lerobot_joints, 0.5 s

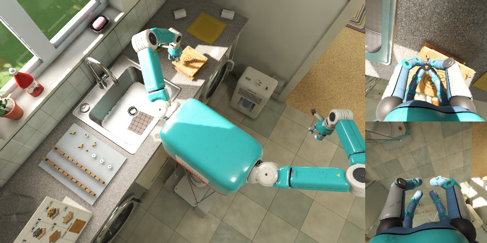R joints 116 84 -118 109 112 -72 96, 418 -379 230, 0 0 -100, 50 -86 0, 26, tips 0 -20 123, 20 0 123, 0 20 123, -20 0 123. L joints -62 140 22 90 -46 46 70, 396 529 110, 0 0 -100, 33 94 0, 15, tips 0 15 122, 14 0 123, 0 -13 123, -14 0 122. Torso joints 558. Base. Camera -291 -112 1438, 26 24 -93, 62 -79 -3
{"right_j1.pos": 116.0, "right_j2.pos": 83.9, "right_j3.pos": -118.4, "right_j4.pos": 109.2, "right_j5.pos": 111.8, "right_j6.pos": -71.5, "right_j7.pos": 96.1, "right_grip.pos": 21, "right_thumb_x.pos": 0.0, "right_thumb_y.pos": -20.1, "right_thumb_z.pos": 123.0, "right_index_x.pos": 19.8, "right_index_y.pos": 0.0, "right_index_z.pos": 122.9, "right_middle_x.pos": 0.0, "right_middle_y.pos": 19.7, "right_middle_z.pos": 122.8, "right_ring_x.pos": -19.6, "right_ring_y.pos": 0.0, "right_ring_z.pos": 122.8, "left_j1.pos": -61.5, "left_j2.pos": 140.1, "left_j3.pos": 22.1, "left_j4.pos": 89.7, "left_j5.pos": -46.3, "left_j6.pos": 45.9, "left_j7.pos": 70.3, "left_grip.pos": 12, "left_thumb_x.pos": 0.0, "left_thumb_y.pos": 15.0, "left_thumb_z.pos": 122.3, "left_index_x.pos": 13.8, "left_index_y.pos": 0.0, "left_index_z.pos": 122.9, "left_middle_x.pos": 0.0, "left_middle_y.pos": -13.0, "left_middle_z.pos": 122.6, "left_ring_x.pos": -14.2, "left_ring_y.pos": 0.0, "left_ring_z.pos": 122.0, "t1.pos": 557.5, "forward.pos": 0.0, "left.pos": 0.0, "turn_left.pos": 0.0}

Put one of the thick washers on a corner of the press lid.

{"right_j1.pos": 116.0, "right_j2.pos": 84.0, "right_j3.pos": -118.4, "right_j4.pos": 109.2, "right_j5.pos": 111.8, "right_j6.pos": -71.5, "right_j7.pos": 96.1, "right_grip.pos": 21, "right_thumb_x.pos": 0.0, "right_thumb_y.pos": -20.0, "right_thumb_z.pos": 122.6, "right_index_x.pos": 20.0, "right_index_y.pos": 0.0, "right_index_z.pos": 123.0, "right_middle_x.pos": 0.0, "right_middle_y.pos": 20.0, "right_middle_z.pos": 122.9, "right_ring_x.pos": -19.8, "right_ring_y.pos": 0.0, "right_ring_z.pos": 122.9, "left_j1.pos": -62.6, "left_j2.pos": 140.5, "left_j3.pos": 22.4, "left_j4.pos": 89.1, "left_j5.pos": -46.0, "left_j6.pos": 45.4, "left_j7.pos": 69.9, "left_grip.pos": 0, "left_thumb_x.pos": 0.0, "left_thumb_y.pos": 0.7, "left_thumb_z.pos": 114.2, "left_index_x.pos": -7.4, "left_index_y.pos": 3.0, "left_index_z.pos": 109.7, "left_middle_x.pos": 0.0, "left_middle_y.pos": 7.1, "left_middle_z.pos": 110.5, "left_ring_x.pos": 5.8, "left_ring_y.pos": 3.0, "left_ring_z.pos": 110.5, "t1.pos": 557.5, "forward.pos": 0.0, "left.pos": 0.0, "turn_left.pos": 0.0}
